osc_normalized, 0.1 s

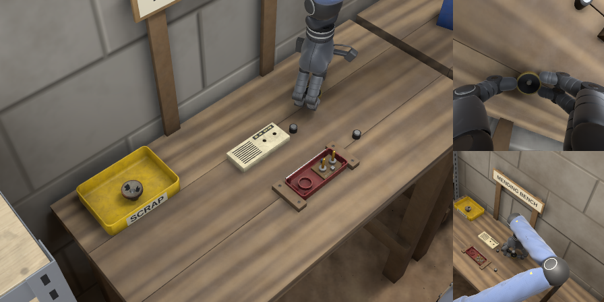R 690 -124 871, 0 0 -100, -46 89 0, 37, tips 0 -31 159, 15 28 160, -15 28 161. Base. Camera 43 625 1820, 52 -39 -76, -63 -78 -3

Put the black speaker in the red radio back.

[0.002, -0.001, 0.032, 0.000, 0.000, 0.000, 0.73, 0.000, 0.000, 0.000, 0.000, -0.009, -0.004, 0.000, -0.006, -0.004, 0.000, 0.000, 0.000]
